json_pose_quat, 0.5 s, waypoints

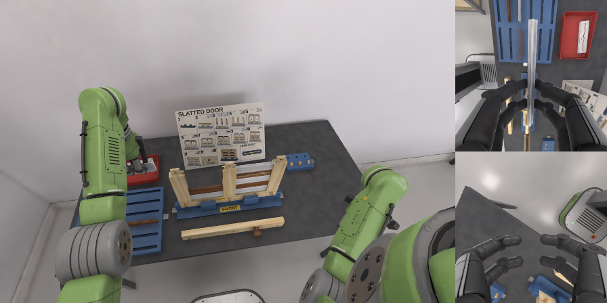R 300 -462 919, -5 -11 -99, -58 82 -6, 25, tips 18 -20 131, 18 20 131, -18 20 130, -18 -20 131. L 531 212 1067, 1 0 -100, 100 0 1, 4, tips 18 10 146, 18 -10 147, -18 -11 146, -18 10 146. Base. Head -9 52. Camera 107 -11 1635, 61 -9 -78, -15 -99 0
{"right": {"position": [0.300, -0.462, 0.919], "rotation": [0.042, 0.300, -0.952, 0.043], "gripper": 0.025, "thumb": [0.018, -0.020, 0.131], "index": [0.018, 0.020, 0.131], "middle": [-0.018, 0.020, 0.130], "ring": [-0.018, -0.020, 0.131]}, "left": {"position": [0.531, 0.212, 1.067], "rotation": [0.002, 0.707, 0.707, 0.003], "gripper": 0.004, "thumb": [0.018, 0.010, 0.146], "index": [0.018, -0.010, 0.147], "middle": [-0.018, -0.011, 0.146], "ring": [-0.018, 0.010, 0.146]}, "base": [0.000, 0.000, 0.000], "head": [-0.150, 0.900]}

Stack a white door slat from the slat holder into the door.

{"right": {"position": [0.300, -0.463, 0.918], "thumb": [0.018, -0.021, 0.130], "middle": [-0.018, 0.019, 0.131]}, "left": {"position": [0.525, 0.010, 1.085], "rotation": [-0.001, 0.710, 0.704, 0.002], "gripper": 0.000, "thumb": [0.018, -0.005, 0.139], "index": [0.018, 0.012, 0.135], "middle": [-0.018, 0.011, 0.135], "ring": [-0.018, -0.011, 0.135]}}
